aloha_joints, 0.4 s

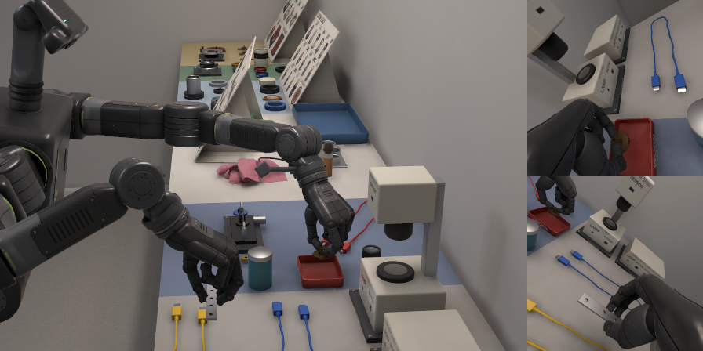R joints 119 99 -86 119 -96 77 -158, 405 -455 127, -1 0 -100, 100 -3 -1, 10, tips 15 34 124, 23 59 125, 6 59 125, -10 38 58, -22 41 51. L joints 100 -15 -81 33 91 -58 -14, 629 -193 50, 0 0 -100, -50 87 0, 1, tips 18 -34 106, 19 -55 108, 7 -45 65, -10 -42 57, -22 -41 52. Torso joints 174. Base. Camera 381 -1491 733, 9 93 -37, 99 -10 0
[1.742, -0.268, -1.417, 0.571, 1.586, -1.021, -0.248, 0.01, 0.018, -0.034, 0.106, 0.019, -0.055, 0.108, 0.007, -0.045, 0.065, -0.010, -0.042, 0.057, -0.022, -0.041, 0.052, 2.077, 1.727, -1.508, 2.080, -1.668, 1.340, -2.755, 0.11, 0.015, 0.034, 0.124, 0.023, 0.059, 0.125, 0.006, 0.059, 0.125, -0.010, 0.038, 0.058, -0.022, 0.041, 0.051, 0.174, 0.000, 0.000, 0.000]

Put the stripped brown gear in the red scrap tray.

[1.687, -0.250, -1.428, 0.603, 1.554, -0.970, -0.243, 0.00, 0.018, -0.036, 0.105, 0.019, -0.051, 0.105, 0.007, -0.045, 0.065, -0.010, -0.042, 0.057, -0.021, -0.042, 0.052, 2.077, 1.727, -1.508, 2.080, -1.668, 1.340, -2.755, 0.00, 0.017, 0.056, 0.116, 0.022, 0.049, 0.122, 0.005, 0.047, 0.120, -0.010, 0.038, 0.058, -0.021, 0.041, 0.051, 0.174, 0.000, 0.000, 0.000]
